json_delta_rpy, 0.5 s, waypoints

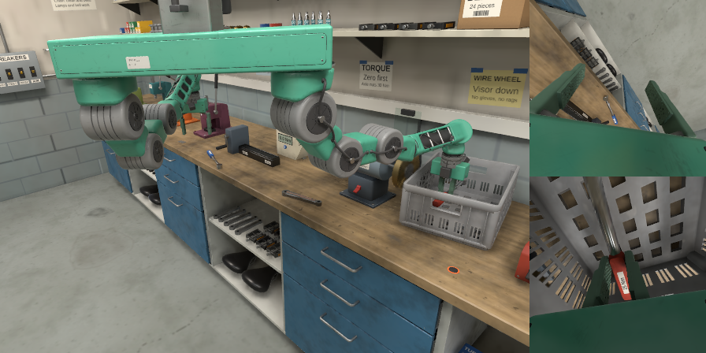R 408 -732 101, -1 0 -100, -62 -79 1, 23. L 624 245 294, 0 0 -100, 0 100 0, 104. Base. Camera -822 -264 731, 90 14 -41, 13 -99 -5

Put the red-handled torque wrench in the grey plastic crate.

{"right": {"position": {"x": 0.4, "y": -1.1, "z": -73.1}, "rotation": {"roll": -0.4, "pitch": -0.4, "yaw": -0.1}, "grip": 0.00}, "left": {"position": {"x": 0.1, "y": -0.3, "z": 0.0}}}
